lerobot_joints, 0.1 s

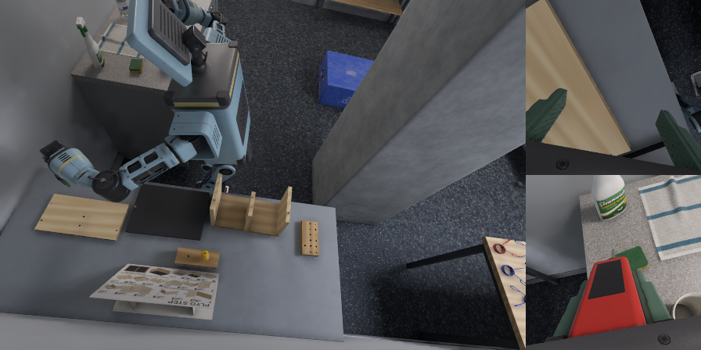R joints 39 80 2 132 74 -86 41, 421 -402 1184, 66 0 -75, 0 -100 0, 42. L joints 88 46 -84 77 80 -83 -9, 546 343 920, 0 2 -100, -65 -76 -1, 100. Torso joints 493. Base. Camera -172 835 2058, -10 -49 -87, -99 -8 15
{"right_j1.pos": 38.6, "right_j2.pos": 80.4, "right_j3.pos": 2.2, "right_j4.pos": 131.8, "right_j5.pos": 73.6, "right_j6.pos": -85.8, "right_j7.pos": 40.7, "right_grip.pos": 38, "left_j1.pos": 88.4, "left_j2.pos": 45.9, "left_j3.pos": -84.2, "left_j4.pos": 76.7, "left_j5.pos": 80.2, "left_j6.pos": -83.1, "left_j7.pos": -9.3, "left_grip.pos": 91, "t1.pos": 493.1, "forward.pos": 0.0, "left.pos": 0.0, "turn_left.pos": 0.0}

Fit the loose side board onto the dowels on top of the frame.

{"right_j1.pos": 38.5, "right_j2.pos": 80.4, "right_j3.pos": 2.2, "right_j4.pos": 131.9, "right_j5.pos": 73.6, "right_j6.pos": -85.8, "right_j7.pos": 40.7, "right_grip.pos": 29, "left_j1.pos": 85.8, "left_j2.pos": 49.4, "left_j3.pos": -83.9, "left_j4.pos": 73.9, "left_j5.pos": 80.1, "left_j6.pos": -80.2, "left_j7.pos": -12.1, "left_grip.pos": 91, "t1.pos": 493.7, "forward.pos": 0.0, "left.pos": 0.0, "turn_left.pos": 0.0}
